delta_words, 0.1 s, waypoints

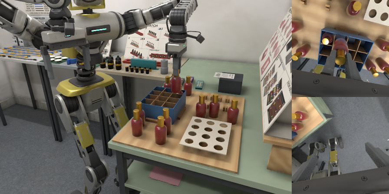R -239 208 662, 0 100 0, -72 0 -69, 110. L 118 289 868, 0 100 0, -40 0 -92, 21. Base. Camera 478, -1 42 91, 100 3 0

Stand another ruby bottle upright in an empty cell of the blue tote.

R right 0 L right 1 down 13 ccw 1 close 21 B500500500
